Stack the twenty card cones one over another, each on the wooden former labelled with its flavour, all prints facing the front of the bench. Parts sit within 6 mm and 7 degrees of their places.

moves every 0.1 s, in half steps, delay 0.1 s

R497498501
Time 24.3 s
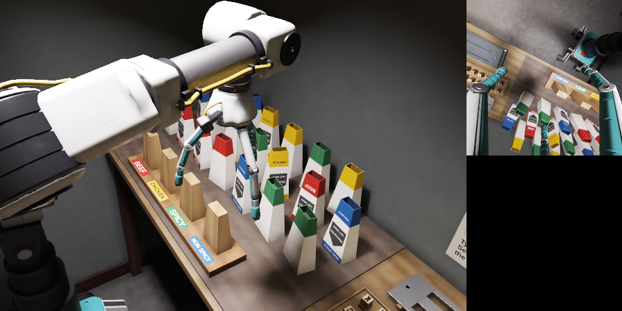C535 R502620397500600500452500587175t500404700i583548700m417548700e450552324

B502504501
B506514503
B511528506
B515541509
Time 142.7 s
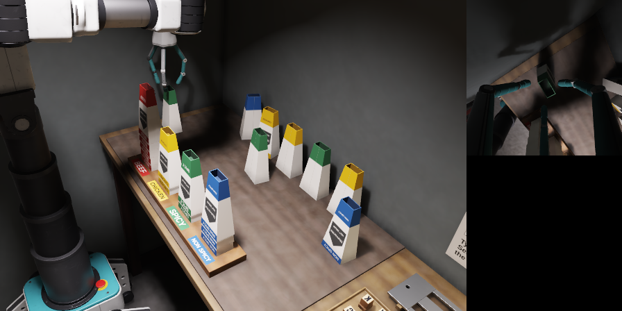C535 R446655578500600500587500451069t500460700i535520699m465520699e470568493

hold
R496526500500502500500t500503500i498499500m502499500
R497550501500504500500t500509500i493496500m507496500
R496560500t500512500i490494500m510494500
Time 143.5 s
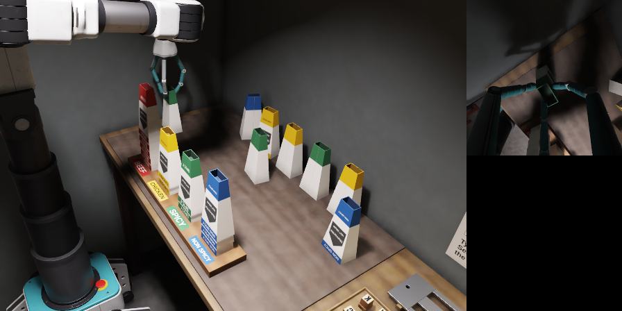C535 R446664578500600500586500449039t500474700i523513699m478513700e469572494

Rt500505499i496497499m504498499
Rt500505498i493496498m506496498
R499496497t500507498i492495498m508496498
R503474488
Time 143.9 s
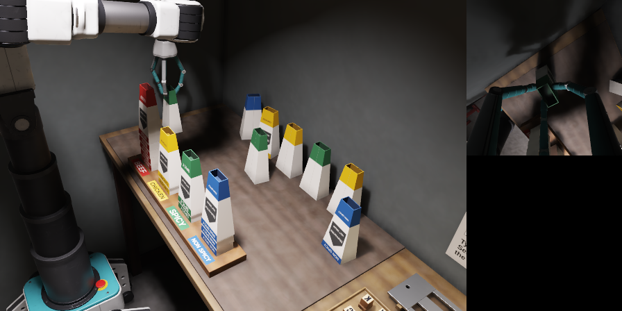C535 R446664578500600500586500449036t500477699i522513699m480511699e469573494

R510448471500502500500m505499499
R520426444500514500500t500504499m504500499
R530418415500528500500i492494498
R539418395498550499500
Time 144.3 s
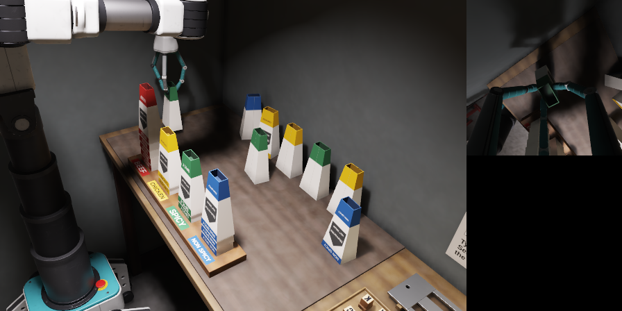C535 R448657573500600500584500446032t500479699i522513700m482509699e473569490

R543422386498570499500
R544428384498584499500m505501499
R543432386498592499500
R542434387497594501500
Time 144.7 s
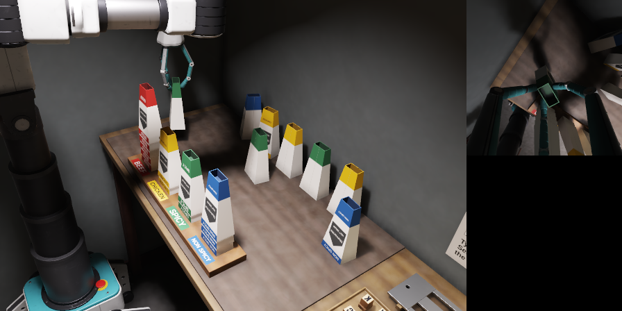C535 R455645555501600501560500420032t500479699i523513700m482509699e484562474

R541432389499596502500i491495498m504498499
R541432389497596501500
R541434389497596501500
R543432390498596499500
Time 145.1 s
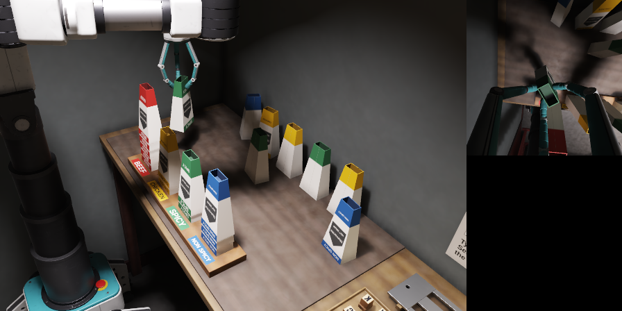C535 R462635537500600500512500401032t500479699i522514700m482509699e490557456

R543434390498598499500
R541434389498598499500i493494498m505500499
R541434389497596501500
R541434389497596501500e495466376
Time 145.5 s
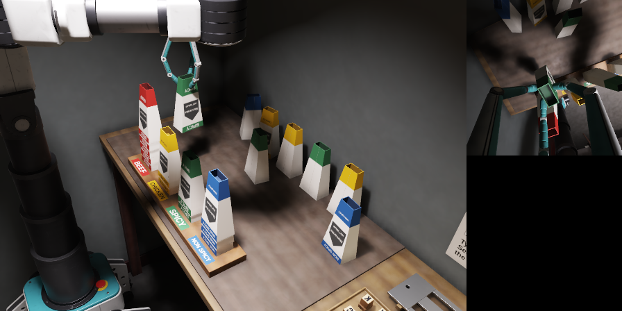C535 R469626522501600500467500406032t500479699i522514700m482508699e493552437

R541432389497596501500
R541432389498596499500
R541432389498596499500
R541434389498596499500
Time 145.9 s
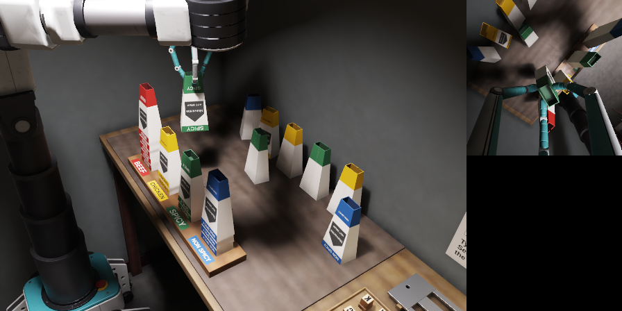C535 R477615503500600500420500440032t500479699i523513700m482509699e492547418

R541434389499596502500
R541434389499596502500m504501499
R541434389499596502500
R534438385497596501500e449486390
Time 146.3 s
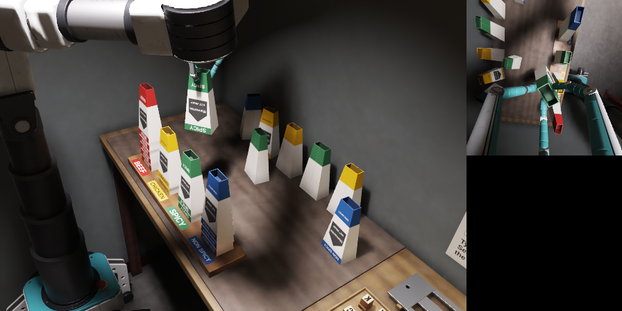C535 R484605485499600500401499488032t500479699i523513700m482509699e487545400

R523450383497594501500m505500499
R490484389498580499500
R458518403498560499500
R442538426498538499500
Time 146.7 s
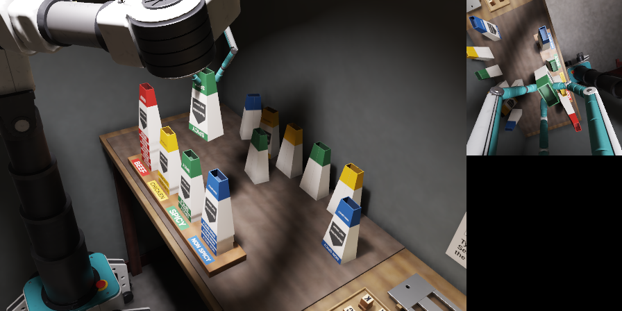C535 R487599467499600500406499535032t500479699i523513700m482509699e479543383

R444540450
R460528474
R477516488
R488506497499500502500
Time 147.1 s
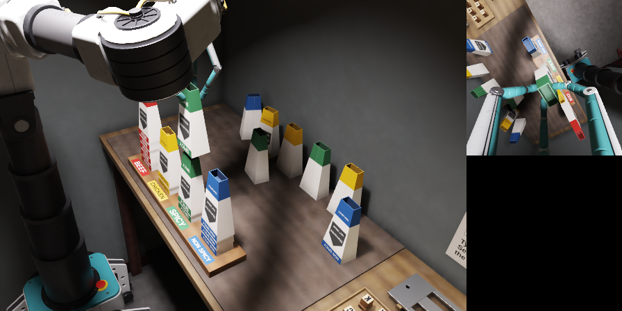C535 R479605459500600500412500547032t500479699i523513700m482509699e473547373

hold
hold
hold
R499524502499498502500
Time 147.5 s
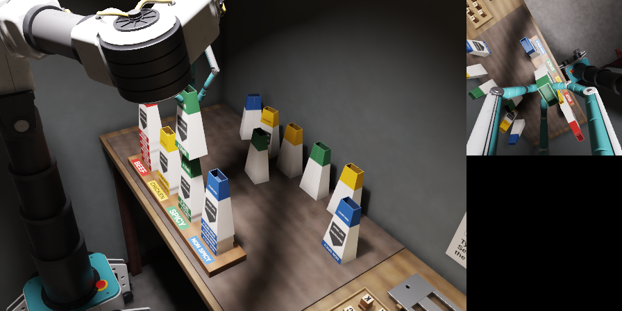C535 R479605458499600499411499546032t500479699i523513700m482509699e472547372

R502556501497498505500
R502594501
R500620500
R497636501501500503500
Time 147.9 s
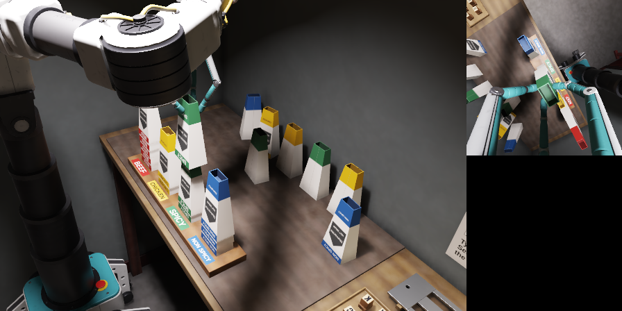C535 R479615458496600498411498546032t500479699i523513700m482509699e472549373

R496642500
R496630500e496528495
R496610500e498518499
R497580501
